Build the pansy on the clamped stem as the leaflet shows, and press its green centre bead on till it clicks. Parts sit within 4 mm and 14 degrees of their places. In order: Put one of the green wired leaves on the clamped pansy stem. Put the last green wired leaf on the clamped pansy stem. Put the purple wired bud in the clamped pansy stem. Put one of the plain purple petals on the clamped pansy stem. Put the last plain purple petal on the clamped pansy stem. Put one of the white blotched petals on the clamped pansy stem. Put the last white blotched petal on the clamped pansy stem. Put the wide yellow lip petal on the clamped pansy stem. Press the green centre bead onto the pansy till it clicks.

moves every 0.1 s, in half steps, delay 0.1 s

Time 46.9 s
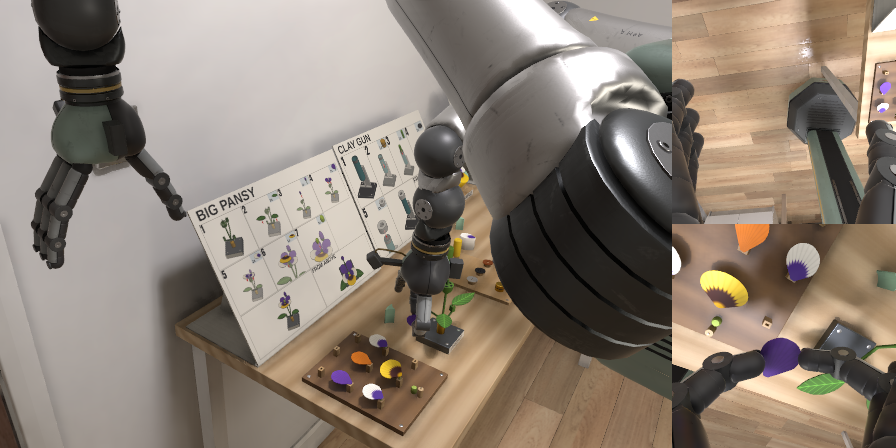C527 R539638438495600508504492600023t500477629i523587640m500518630r477590639e588526471 L439573388501600500573500568126t500576645i523426647m500426647r477426647e513493386

R540440583501548502500e581466529
R541472596501552502500e578488526
R537496589502548504500e562500519
R534508570502542504500
R526514540501530502500
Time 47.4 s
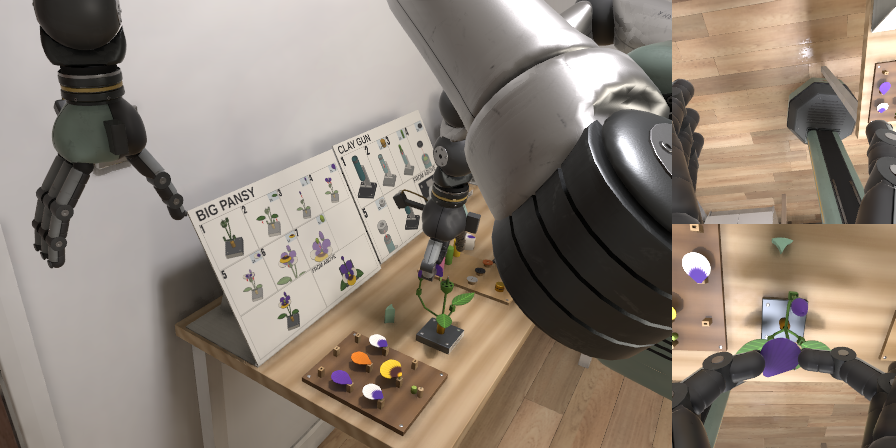C527 R550628461497599511547492588023t500477629i523587640m500518630r477590639e608518478 L440573388500600500573500568126t500576645i523426647m500426647r477426647e513493386

R520514516503518501500
R515510503503508501500
R508504498
hold
hold
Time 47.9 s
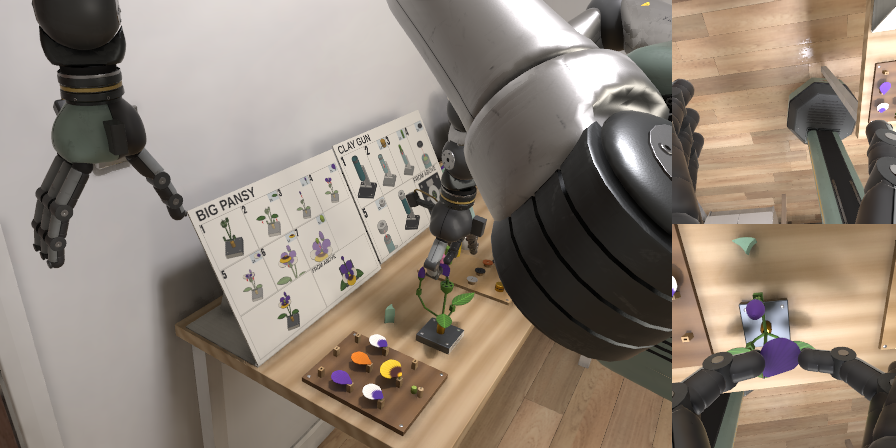C527 R554631465497599512557492582023t500477629i523587640m500518630r477590639e614520480 L440573388500600500573500568126t500576645i523426647m500426647r477426647e513493386

hold
hold
R499498498
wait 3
R500500500496498502500
R499502503493498504500
R499502503
R502502499496500502500
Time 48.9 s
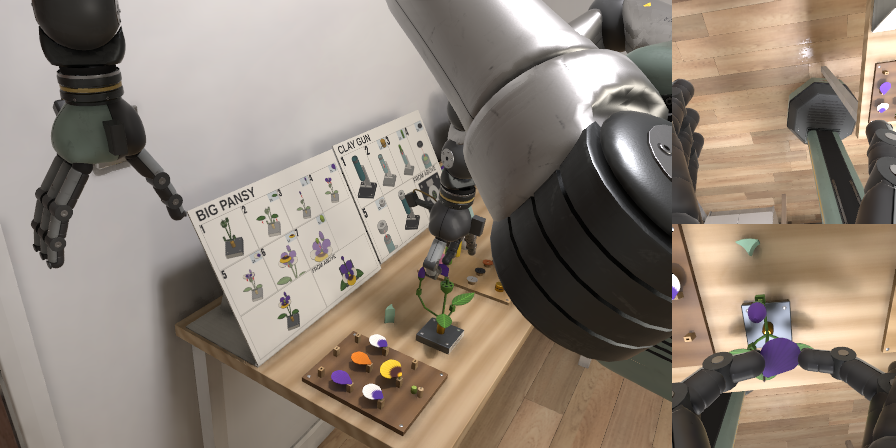C527 R553631465496599510556495582023t500477629i523587640m500518630r477590639e616521480 L440573388500600500573500568126t500576645i523426647m500426647r477426647e513493386

R501504497
R501504497
R501504497
R501506497
R501506497
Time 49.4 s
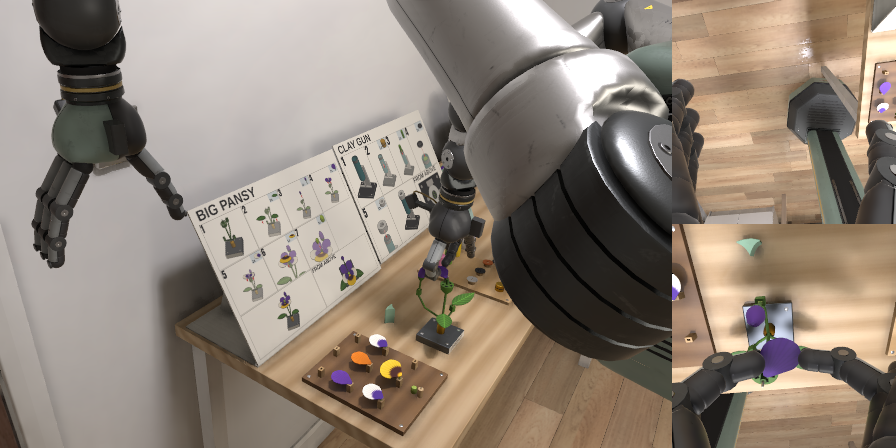C527 R553633466495600508556496583023t500477629i523587640m500518630r477590639e616522480 L440573388500600500573500568126t500576645i523426647m500426647r477426647e513493386

R501506497
hold
hold
hold
R501500497t500501499m500498499
Rt500500499m500499500
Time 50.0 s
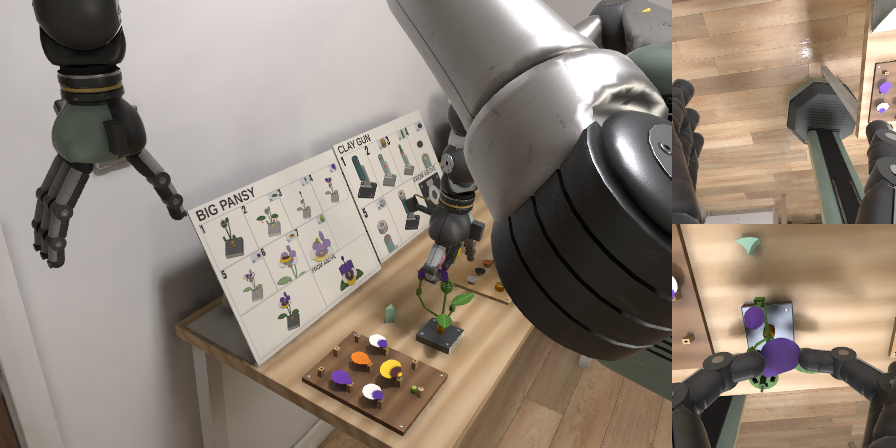C527 R553634465495600508556496583023t500477629i523587640m500518630r477590639e616523480 L440573388500600500573500568126t500576645i523426647m500426647r477426647e513493386

R501502497t500499500m500501500
hold
Rt500498500m500502500
Rt500498500m500502500
Rt500495500i500507496m500506500r500505496
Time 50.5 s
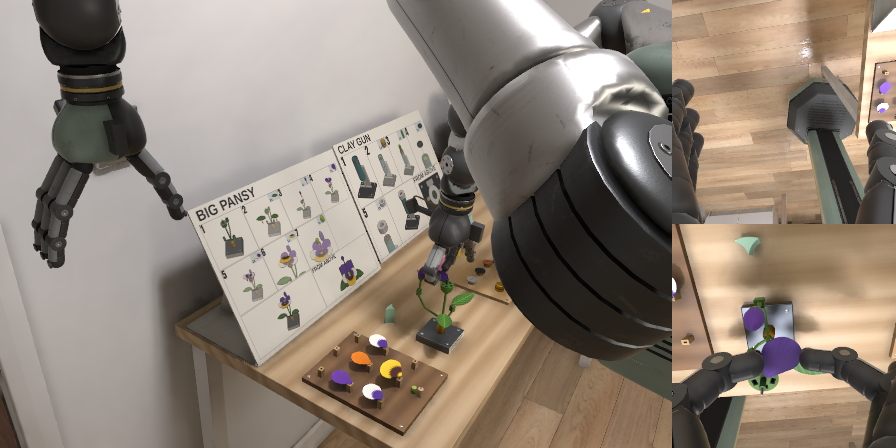C527 R553635465495600508556496583024t500477629i523587640m500519630r477590639e616523480 L440573388500600500573500568126t500576645i523426647m500426647r477426647e513493386

R501494497i500510493m500507500r500509493
R498482496t500497500i500511492r500509493
R490470490i500509493m500503500r500508494
R464474463501500497500
R436486437499500494500i500504497r500503498
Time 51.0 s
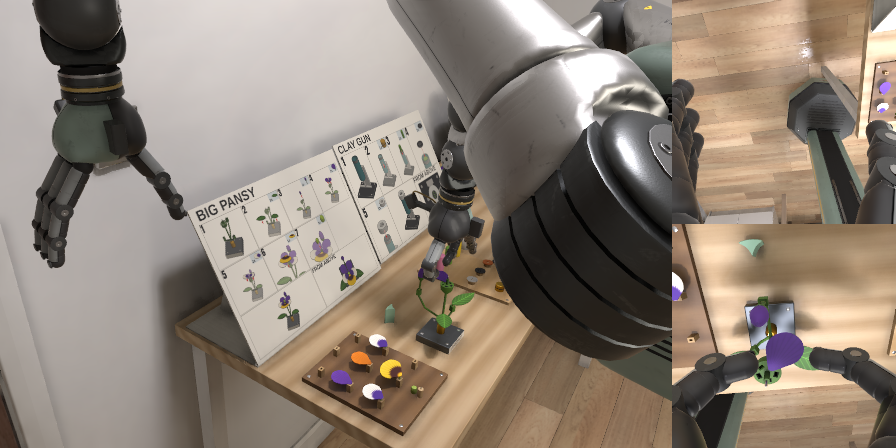C527 R552631465495600508556496582036t500472628i523599632m500526631r477600632e616522480 L440573388500600500573500568126t500576645i523426647m500426647r477426647e513493386

R416498420499502494500
R408506414497502495500e378512455
R410516414496500493500e382514446
R409524413497500495500
R414534417497502495500
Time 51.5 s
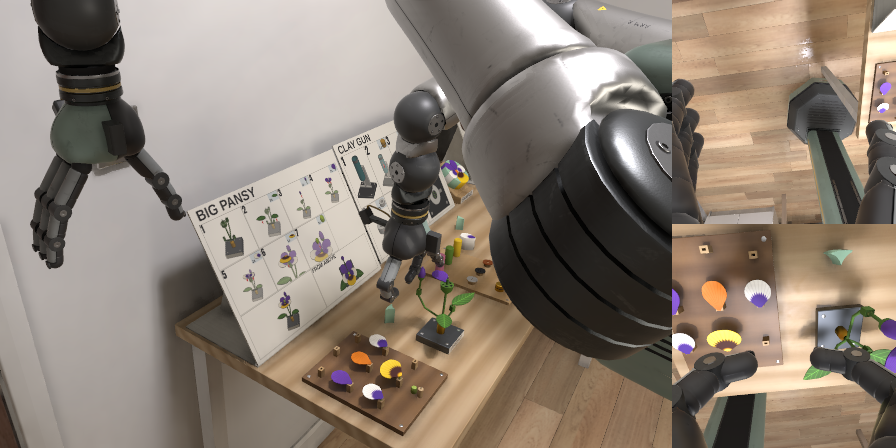C527 R530632444501600506557495582036t500472628i523603629m500526631r477602630e586523470 L439573388500600500573500568126t500576645i523426647m500426647r477426647e513493386

R420544423497502495500
R430558433498500496500
R444566446499500498500
R465566464
R483558482
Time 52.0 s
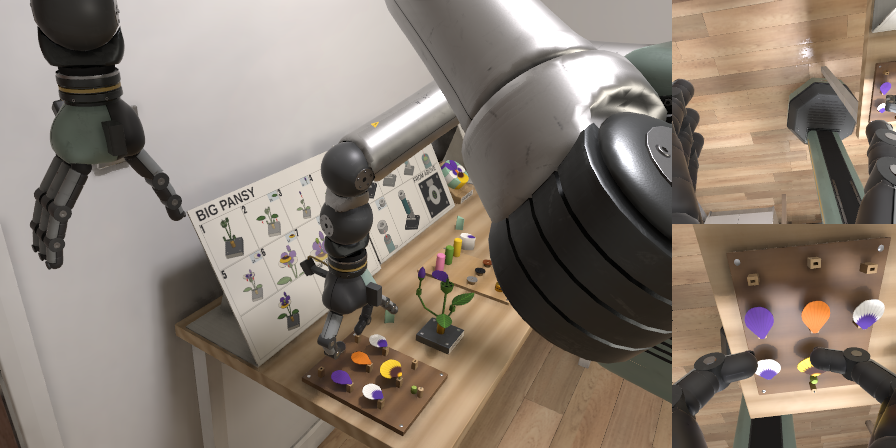C527 R509646425506600503557494582036t500472629i523603629m500526631r477602629e562536450 L439573387500600500573500568126t500576645i523426647m500426647r477426647e513493386

R493542492
R502526499500500500500
R502512499
hold
R503498501
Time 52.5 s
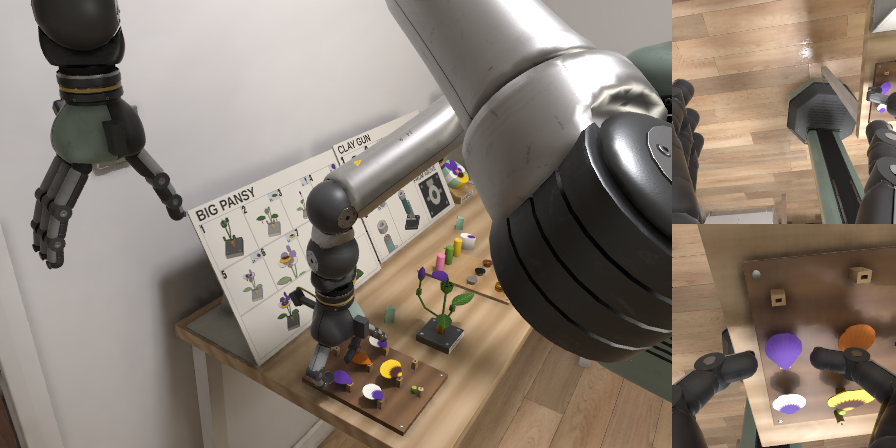C527 R506657422507600503557493582036t500472629i523603629m500526631r477602629e558544445 L439573388500600500573500568126t500576645i523426647m500426647r477426647e513493386

hold
hold
hold
R504498500
R505498502
hold
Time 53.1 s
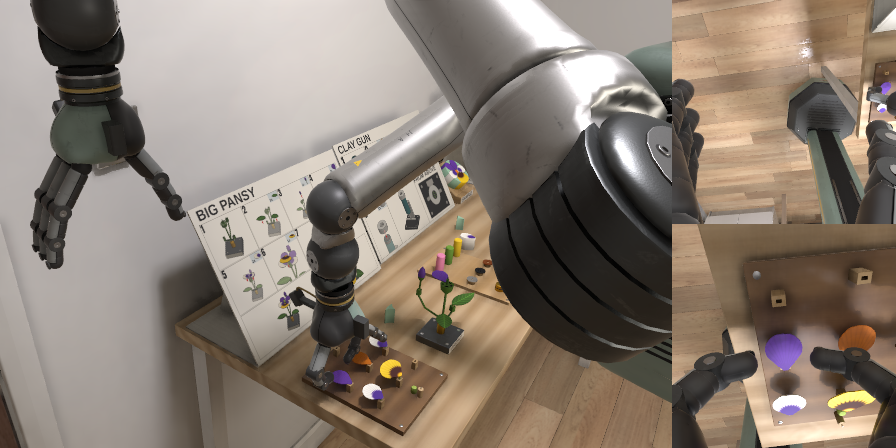C527 R507657422507600503557493582036t500472629i523603629m500526631r477602629e558544445 L439573387500600500573500568126t500576645i523426647m500426647r477426647e513493386

hold
hold
R504502498
R504508500
R503512501
R503512501499500503500
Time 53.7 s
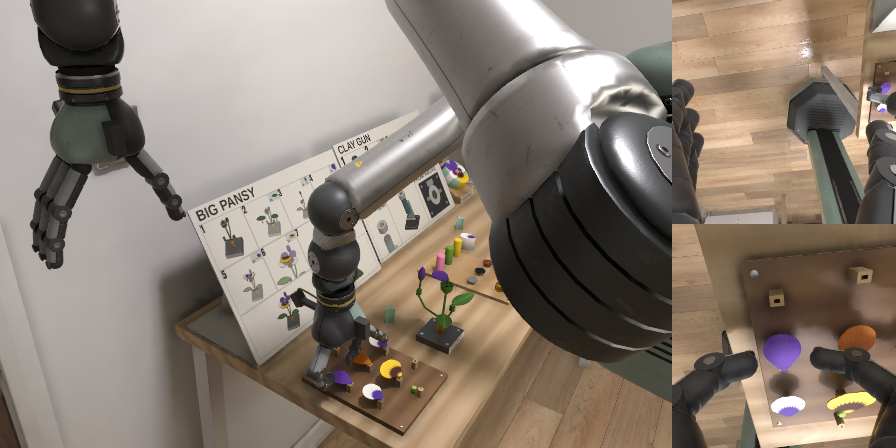C527 R507658422507600503557493582036t500472629i523603629m500526631r477602629e559544445 L439573387500600500573500568126t500576645i523426647m500426647r477426647e513493386

R504510498
R504506498
R502502499
hold
hold
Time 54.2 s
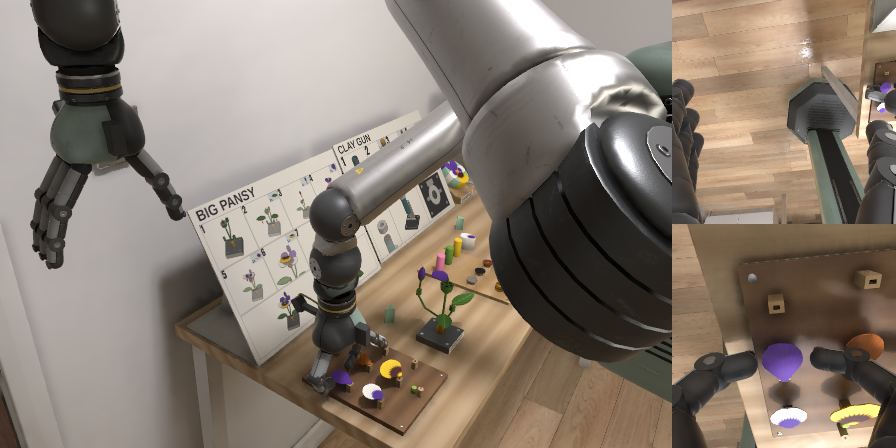C527 R507660423506600503557494582036t500472629i523603629m500526631r477602629e559546445 L439573387500600500573500568126t500576645i523426647m500426647r477426647e513493386

Rt500502500m500498500
Rt500505500m500495500
hold
Rt500504500m500495500
Rm500495500
Rt500502500m500495500
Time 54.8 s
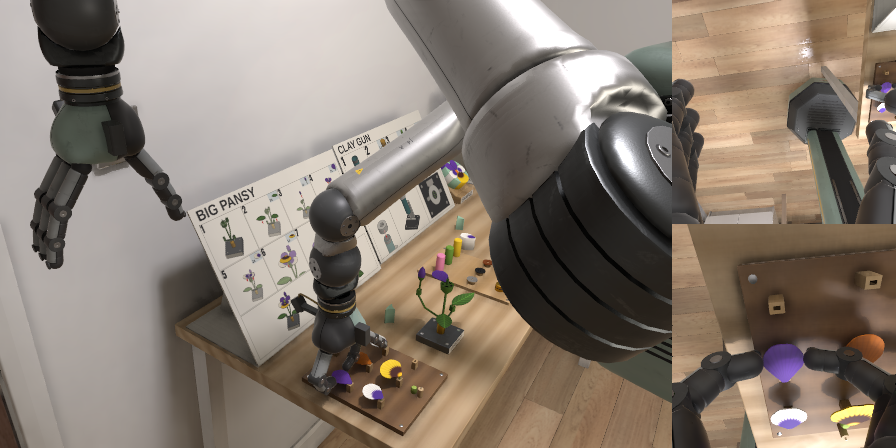C527 R507660422506600503557494582027t500476629i523603629m500521631r477602629e559546445 L439573387500600500573500568126t500576645i523426647m500426647r477426647e513493386

Rt500499500m500499499
Rt500500499i500498502m500497498r500496503
Ri500495504r500494505
Rt500503499i500494505m500496499r500494505
Ri500494505r500494505
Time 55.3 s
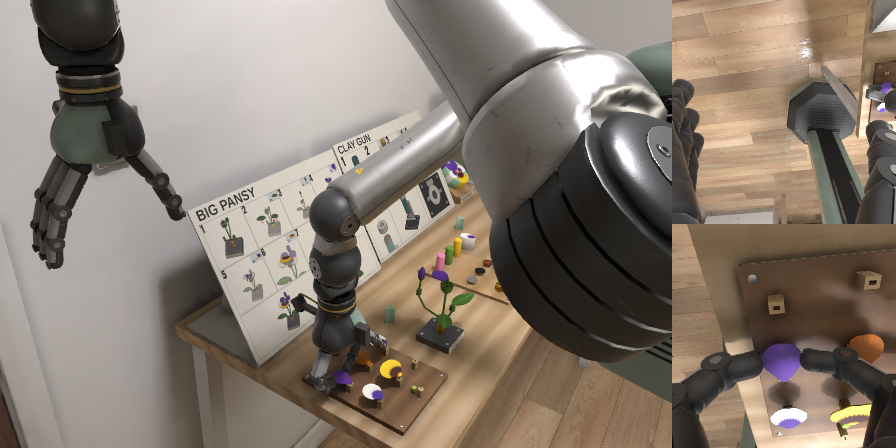C527 R507660423506600503557494582025t500476628i523599632m500519630r477598633e559546445 L439573387500600500573500568126t500576645i523426647m500426647r477426647e513493386

Ri500494505r500494505
R504494498m500496499r500494504
R504488498i500498501r500496502
R504484498m500496499r500499501
R504480500r500497502
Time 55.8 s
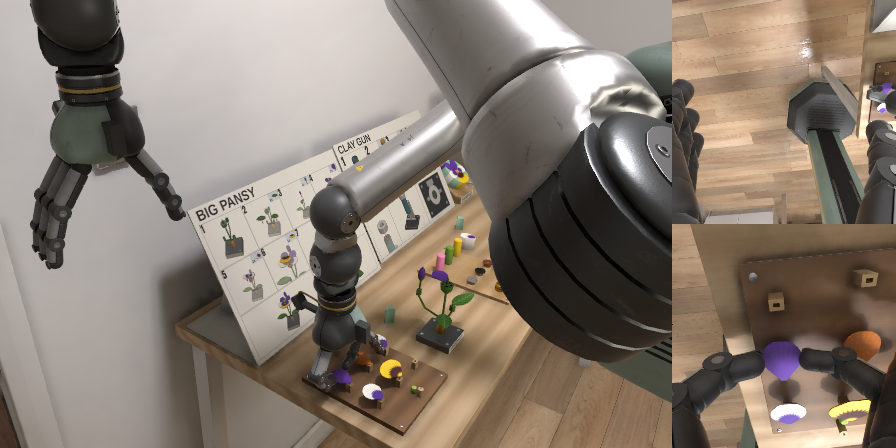C527 R507659422506600503557494582023t500477629i523592638m500518630r477590639e559545446 L439573388501600500573500568126t500576645i523426647m500426647r477426647e513493386

R504470500
R506456503t500503499i500504497m500496499r500499500
R519434515r500500499
R534418529r500499500
R554418546499500498500
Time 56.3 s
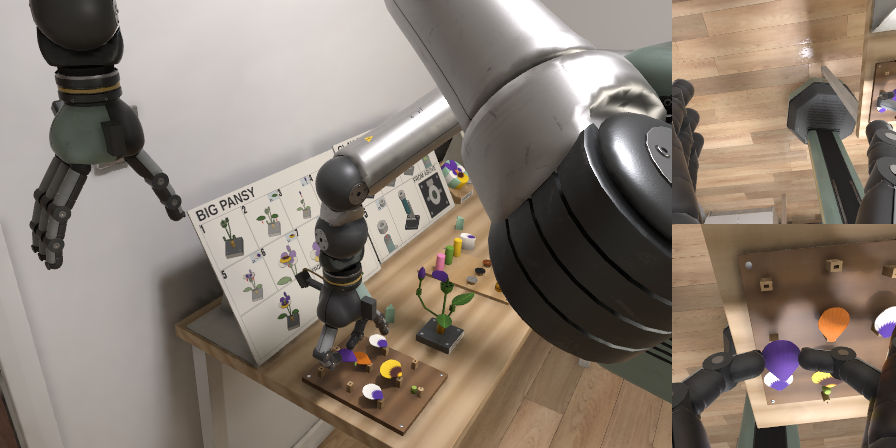C527 R510646425505600503557494582023t500477629i523590639m500518631r477588640e562538450 L439573387501600500573499568126t500576645i523426647m500426647r477426647e513493386

R570430558
R580444568500496500500
R585460572498490501500
R585474572498476505500
R581482570499458510500
